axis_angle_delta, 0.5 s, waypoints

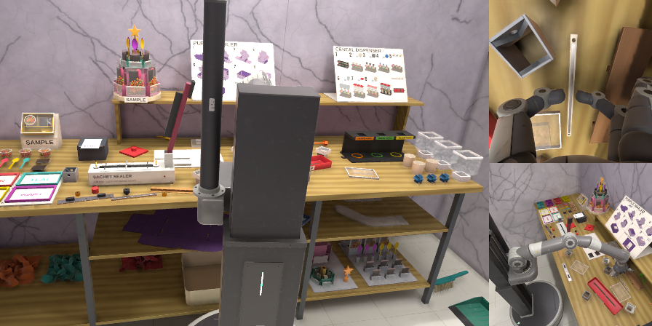R 822 -128 26, 10 2 -100, 98 16 10, 17, tips 0 -21 158, 30 119 162, 0 19 160, -30 125 156. Base. Camera -1008 149 739, 91 -8 -40, -6 -100 7

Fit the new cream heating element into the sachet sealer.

position: 0.5 0.3 -0.1; rotation: 0.16 -0.98 0.10 0.8; gripper: 1.6; thumb: 0.0 0.0 0.0; index: 0.0 0.2 -0.2; middle: 0.0 0.0 0.0; ring: 0.0 0.0 0.1
base: 0.0 0.0 0.0
